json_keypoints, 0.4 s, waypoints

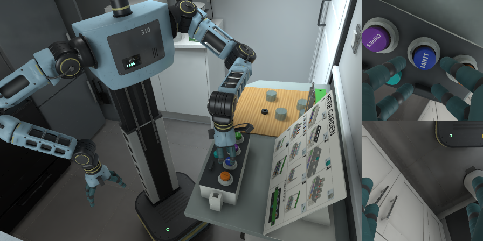R 212 -320 -6, 0 0 -100, 0 100 0, 112, tips 19 -66 131, 19 66 131, -19 66 131, -19 -66 131. L 472 63 122, 0 0 -100, 83 -55 0, 38, tips 18 28 131, 19 -27 131, -19 -19 130, -19 19 129. Base. Camera 906 -323 761, -68 38 -62, 57 81 -14
{"right": {"points": [212.2, -320.4, 114.2, 212.0, -386.0, -6.0, 211.9, -254.3, -5.7], "thumb": [18.6, -65.9, 131.2], "index": [18.6, 65.7, 131.2], "middle": [-18.6, 65.7, 131.2], "ring": [-18.6, -65.7, 131.2]}, "left": {"points": [471.0, 62.7, 241.6, 495.8, 46.4, 121.7, 447.3, 78.7, 121.4], "thumb": [18.4, 27.7, 131.2], "index": [18.6, -26.9, 131.0], "middle": [-18.6, -19.3, 129.5], "ring": [-18.6, 19.0, 129.3]}, "base": [0.0, 0.0, 0.000]}

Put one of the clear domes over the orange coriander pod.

{"right": {"points": [212.1, -320.1, 114.4, 211.9, -385.7, -5.8, 211.8, -254.0, -5.5]}, "left": {"points": [454.2, 145.5, 278.3, 483.5, 126.1, 158.4, 425.6, 164.8, 158.2], "thumb": [18.4, 32.9, 131.2], "index": [18.6, -32.9, 131.0], "middle": [-18.6, -32.3, 131.5], "ring": [-18.6, 31.8, 130.5]}}
